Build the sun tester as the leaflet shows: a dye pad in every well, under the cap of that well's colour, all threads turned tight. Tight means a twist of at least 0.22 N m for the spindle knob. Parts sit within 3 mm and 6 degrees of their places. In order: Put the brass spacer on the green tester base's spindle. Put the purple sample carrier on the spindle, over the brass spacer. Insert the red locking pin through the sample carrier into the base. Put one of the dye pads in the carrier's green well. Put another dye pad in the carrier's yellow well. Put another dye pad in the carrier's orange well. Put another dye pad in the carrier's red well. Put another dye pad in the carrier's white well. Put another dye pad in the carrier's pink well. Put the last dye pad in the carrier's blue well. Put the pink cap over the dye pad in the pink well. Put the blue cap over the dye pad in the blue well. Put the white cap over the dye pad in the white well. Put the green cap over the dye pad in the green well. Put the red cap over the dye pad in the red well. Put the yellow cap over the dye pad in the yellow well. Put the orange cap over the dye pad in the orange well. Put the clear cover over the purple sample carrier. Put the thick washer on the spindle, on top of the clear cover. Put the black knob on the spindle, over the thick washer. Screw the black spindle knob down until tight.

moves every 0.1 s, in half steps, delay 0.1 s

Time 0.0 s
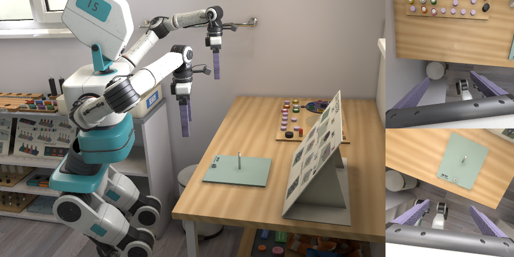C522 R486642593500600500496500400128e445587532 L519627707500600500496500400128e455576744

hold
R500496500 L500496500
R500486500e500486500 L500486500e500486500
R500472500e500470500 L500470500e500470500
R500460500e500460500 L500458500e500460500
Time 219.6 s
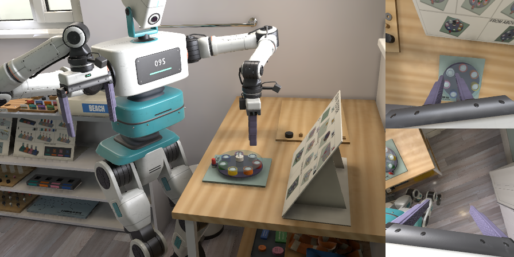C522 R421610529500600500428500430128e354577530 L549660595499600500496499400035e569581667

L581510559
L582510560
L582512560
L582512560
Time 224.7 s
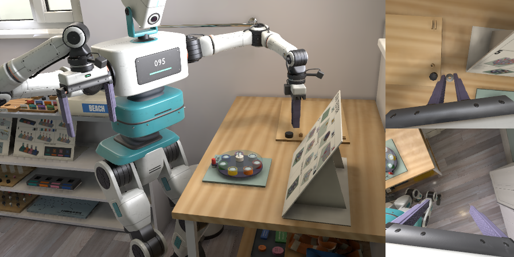C522 R421610529500600500428500430128e354576530 L586660622500600500496500400025e566584693

L415500436
L415500436
L414500437e510490437
L414500437e507486431
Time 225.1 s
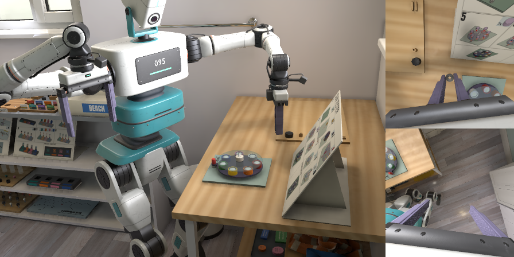C522 R421610529500600500428500430128e354576530 L569660610500600500496500400025e568583684

L415500436
L417500437
L423500443
L428500449
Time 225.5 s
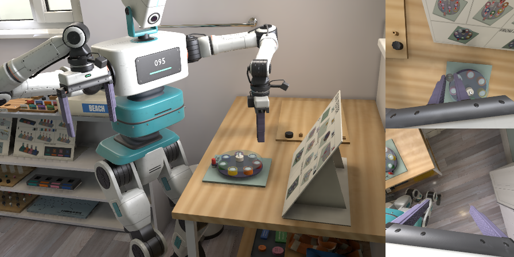C522 R421610529500600500428500430128e354576530 L550660596500600500496500400025e569581667

L442500458
L457500467
L474500478
L486500489
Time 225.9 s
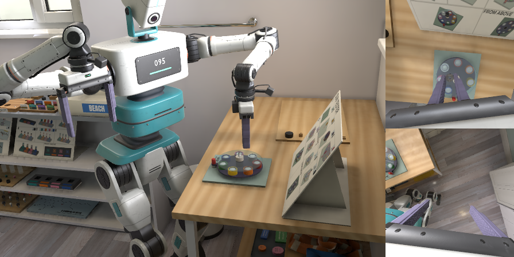C522 R421610529500600500428500430128e354576530 L537660586500600500496500400025e567581654

L493500496
hold
hold
hold
hold
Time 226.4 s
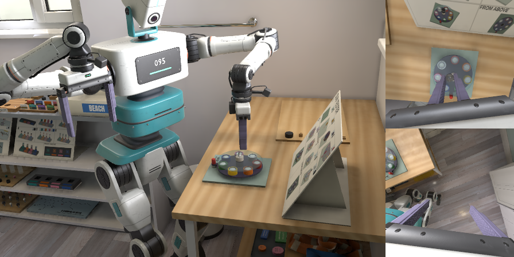C522 R421610529500600500428500430128e354576530 L535660585500600500496500400025e567581652

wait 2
L493502496e497492491
L488504490
L484506487
L484508487
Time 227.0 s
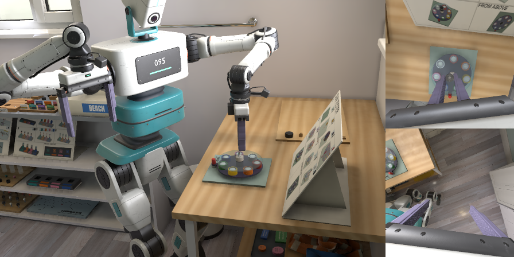C522 R421610529500600500428500430128e354576530 L533661583500600500496500400025e566580649

L489506491
L495504497
L498504499
L500504500
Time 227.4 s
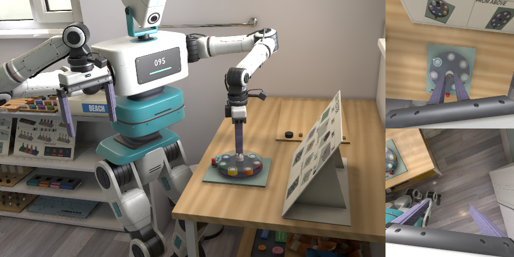C522 R421610529500600500428500430128e354576530 L531662582500600500496500400025e565581648

L500506500
L502506501
L500508500
L500508500
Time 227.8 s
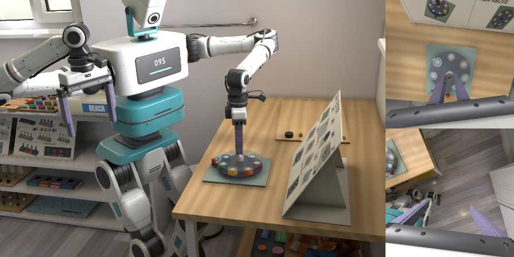C522 R421610529500600500428500430128e354576530 L531663582500600500496500400025e565581647

L500512500
L500516500
L500516500
L500510500
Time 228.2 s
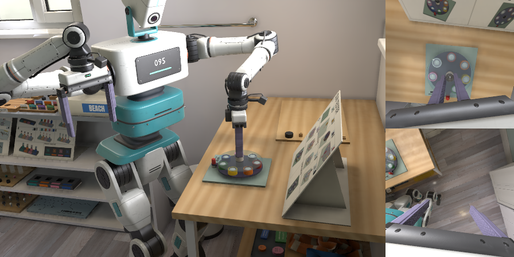C522 R421610529500600500428500430128e354576530 L531666582500600500496500400025e565583647

L500504500
L500502500
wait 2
L500500500500500500510
L500500500500500500509
hold
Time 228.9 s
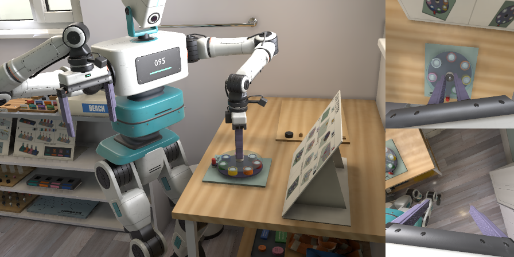C522 R421610529500600500428500430128e354576530 L531667582500600500496500400025e565584647

hold
hold
hold
L500496500
L500480500
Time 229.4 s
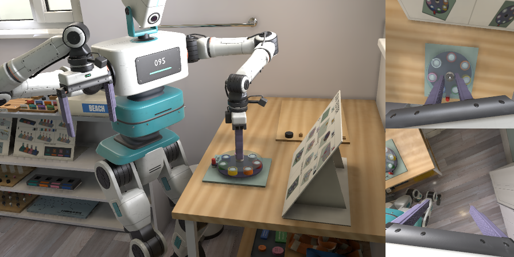C522 R421610529500600500428500430128e354576530 L531667582500600500496500400034e565583647

L503464502
L515458514
L529460533500502500500
L549474553500504500500
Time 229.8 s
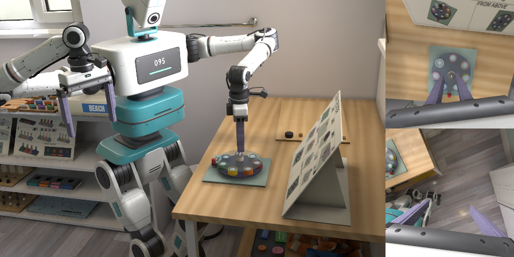C522 R421610529500600500428500430128e354576530 L533659584500600500495500400034e566581650

L563488569502506501510
L570496576502506501500
L570498576501506498500e503500595
L570500576501506498500e496500590
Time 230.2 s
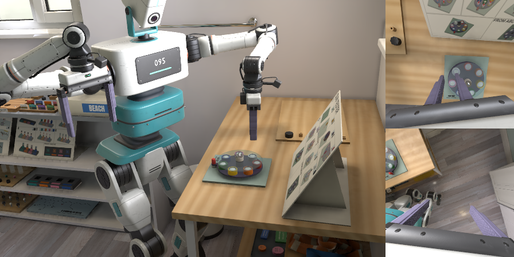C522 R421610529500600500428500430128e354577530 L549657602500600499490499400044e569580674

L568500575502506501500
L568500575502506501500
L570502576501506498500
L570502576501506498500
